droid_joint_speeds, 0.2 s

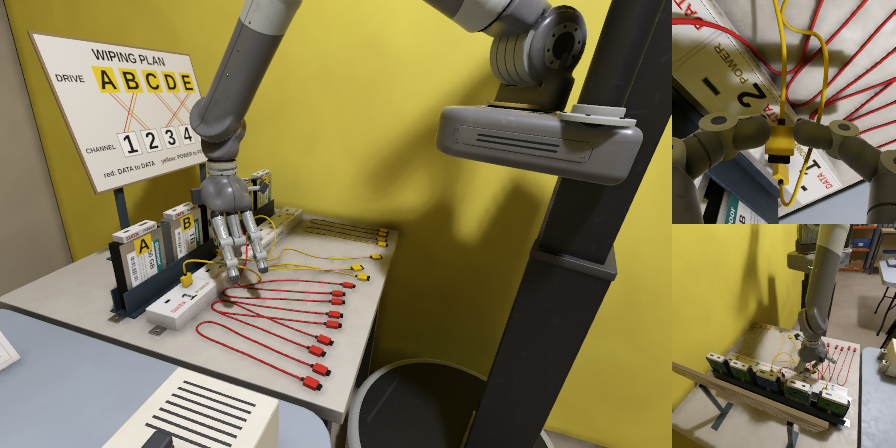R joints -48 62 -15 91 -138 -39 39, 507 350 90, -6 2 -100, -96 28 6, 16, tips 0 -22 159, 30 109 169, 0 17 160, -30 109 169. Torso joints 862. Base. Camera -54 755 454, 52 -76 -39, -80 -59 8

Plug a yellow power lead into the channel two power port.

[-0.03, -0.10, -0.03, 0.06, 0.00, -0.05, 0.02, 1.00, 0.000, 0.000, 0.000, 0.000, -0.018, 0.012, 0.000, 0.000, 0.000, 0.000, -0.018, 0.015, 0.000, 0.000, 0.000, 0.00]
